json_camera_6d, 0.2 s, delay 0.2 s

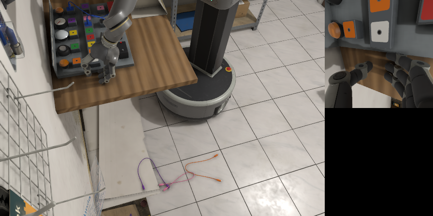R -287 -148 1207, -45 59 67, 87 12 48, 29, tips 0 -27 176, 30 26 178, 0 25 178, -30 26 178. Base. Camera 1806, 3 -57 -82
{"arm": {"position": [-0.287, -0.148, 1.207], "rotation": [-0.199, -0.798, 0.569, 0.871, 0.122, 0.476], "gripper": 0.029, "thumb": [0.000, -0.027, 0.176], "index": [0.030, 0.026, 0.178], "middle": [0.000, 0.025, 0.178], "ring": [-0.030, 0.026, 0.178]}, "base": [0.000, 0.000, 0.000]}

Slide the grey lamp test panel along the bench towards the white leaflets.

{"arm": {"position": [-0.294, -0.154, 1.213], "rotation": [-0.215, -0.804, 0.554, 0.864, 0.107, 0.491], "gripper": 0.030, "thumb": [0.000, -0.028, 0.176], "index": [0.030, 0.019, 0.176], "middle": [0.000, 0.026, 0.178], "ring": [-0.030, 0.026, 0.178]}, "base": [0.000, 0.000, 0.001]}
